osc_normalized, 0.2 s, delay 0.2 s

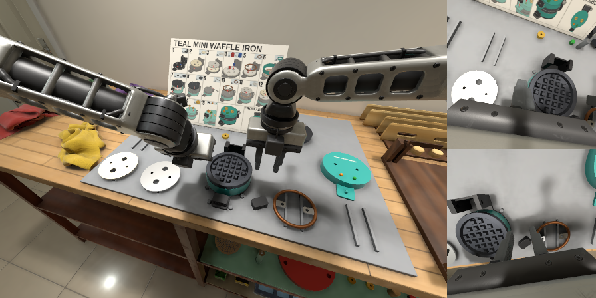R 422 -100 86, 1 -1 -100, -19 -98 0, 34. L 452 75 87, 54 -10 -84, -17 -98 1, 0. Base. Head 1 42. Camera 124 2 408, 74 1 -67, 2 -100 0

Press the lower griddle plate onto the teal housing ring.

[0.222, -0.180, 0.031, -0.021, -0.084, -0.022, -0.50, -0.026, -0.175, -0.002, 0.029, 0.315, 0.099, 1.00, 0.000, 0.000, 0.000, 0.000, 0.000]
